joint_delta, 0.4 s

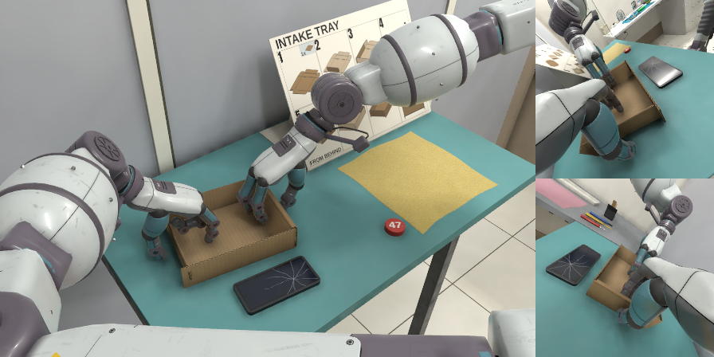R joints 104 40 -104 99 95 -29 -25, 689 -5 33, 4 10 -99, 26 96 11, 26, tips 22 36 152, 30 80 154, 6 83 154. L joints 98 42 -92 77 120 -65 -82, 735 172 20, -1 -2 -100, 25 97 -2, 47, tips 19 -13 151, 21 -106 152, 8 -54 93. Torso joints 467. Base. Camera 164 459 710, 58 -50 -65, -66 -75 -1

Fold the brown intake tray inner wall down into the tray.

R510496493500490483512480t501507499i500492499m500496500 L501497493500489504506501t500500500i500499501m500500500 B500500500
